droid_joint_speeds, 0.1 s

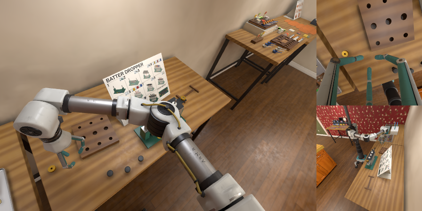R joints 84 24 -79 70 -99 96 16, 615 -58 963, -1 -1 -100, -87 -49 1, 42, tips 0 -28 199, 24 13 199, -23 14 199. Torso joints 381. Base. Camera 266 -92 1627, 34 -53 -78, -73 -67 13

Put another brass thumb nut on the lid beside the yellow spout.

[-0.04, -0.68, -0.12, -0.94, -0.12, -0.29, -1.36, 0.76, 0.000, 0.000, 0.000, 0.000, 0.000, 0.000, 0.000, 0.000, 0.000, 0.000, 0.000, 0.000, 0.00]
